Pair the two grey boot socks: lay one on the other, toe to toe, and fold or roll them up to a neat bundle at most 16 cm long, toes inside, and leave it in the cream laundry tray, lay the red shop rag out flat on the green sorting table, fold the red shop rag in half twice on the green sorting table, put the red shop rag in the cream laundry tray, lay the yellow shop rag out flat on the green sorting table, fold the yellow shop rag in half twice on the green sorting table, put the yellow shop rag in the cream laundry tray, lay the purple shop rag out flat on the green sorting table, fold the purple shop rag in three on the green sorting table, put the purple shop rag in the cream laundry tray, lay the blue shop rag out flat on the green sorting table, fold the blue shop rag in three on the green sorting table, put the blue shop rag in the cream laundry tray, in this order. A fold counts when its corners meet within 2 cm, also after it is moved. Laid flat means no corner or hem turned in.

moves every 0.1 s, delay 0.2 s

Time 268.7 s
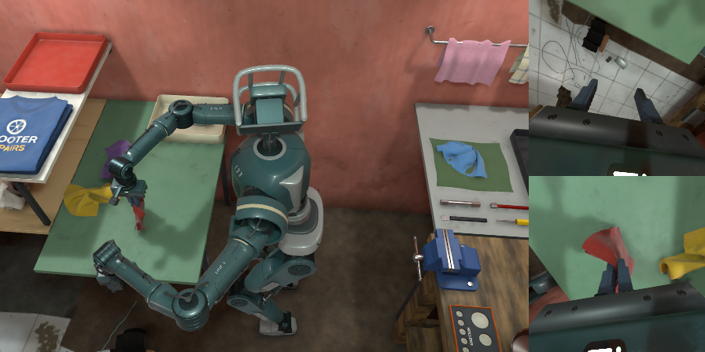C552 R380833484499600500401499511006e423780544 L388833402500600500600500509066e452773361

R504487530500507500500
R505490535500507500500
R506493535500506499500
R505497523
hold
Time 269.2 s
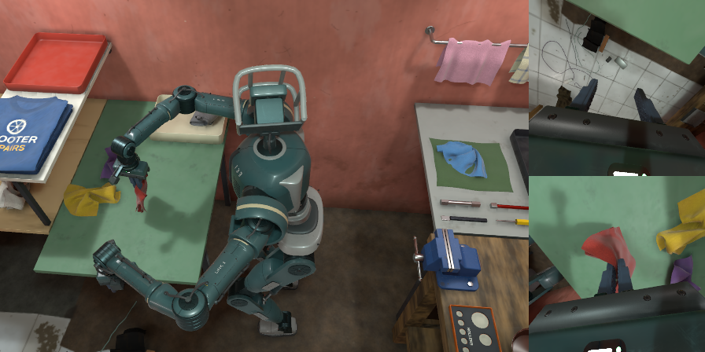C552 R381825500499600500403499522006e426775558 L388833402500600500600500509066e452773361

hold
hold
hold
hold
hold
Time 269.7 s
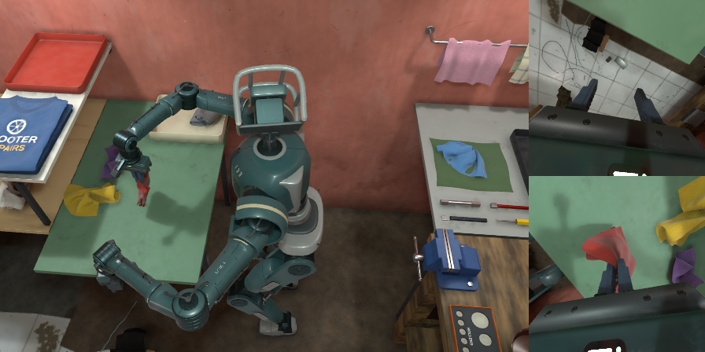C552 R382825504500600500403500524006e427775563 L388833402500600500600500509066e452773361

hold
hold
hold
hold
hold
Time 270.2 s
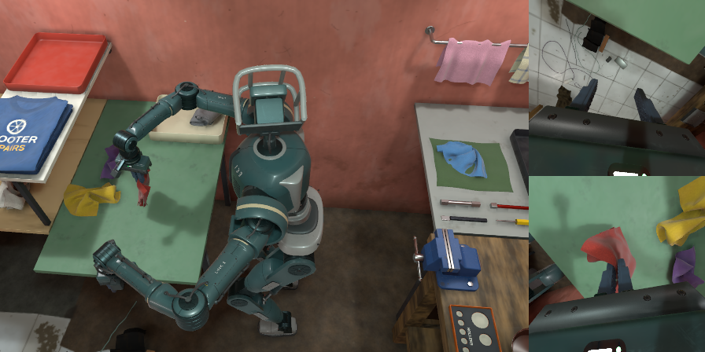C552 R382825504500600500403500524006e427775563 L388833402500600500600500509066e452773361

hold
hold
hold
hold
hold
